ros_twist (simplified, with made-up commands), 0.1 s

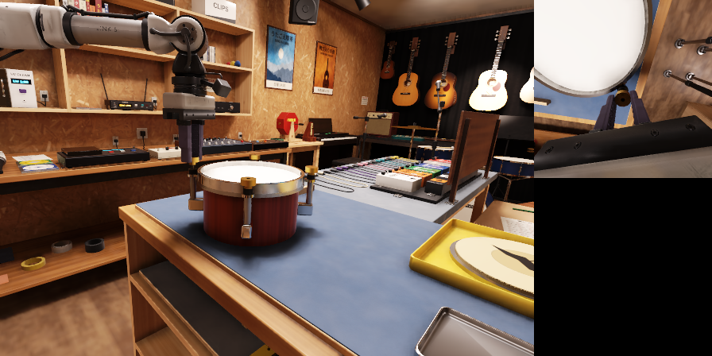R 707 87 160, 0 -1 -100, -92 -40 1, 26. Base. Camera 394 -430 263, 70 67 -24, 70 -71 5

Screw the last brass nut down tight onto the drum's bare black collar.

twist: {linear: {x: -0.005, y: -0.007, z: -0.002}, angular: {x: 0.00, y: 0.00, z: 0.00}}
gripper: {position: 0.001}
cmd_vel: {linear: {x: 0.000, y: 0.000}, angular: {z: 0.00}}
